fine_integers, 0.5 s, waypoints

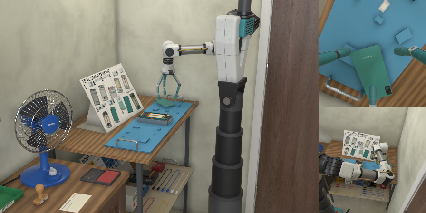R 531 -441 74, 4 -2 -100, 99 16 3, 93, tips 0 -53 200, 46 26 200, -46 27 199. Base. Camera -507 1681 809, 43 -84 -32, -89 -46 1
53074,-44128,7396,20089,23635,170,9350,0,-5312,19952,4584,2648,19960,-4617,2680,19936,0,0,0

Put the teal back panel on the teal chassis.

53915,-46496,5174,27268,14496,-69,9433,0,-5385,19950,4632,2666,19960,-4663,2701,19935,-2,-9,1
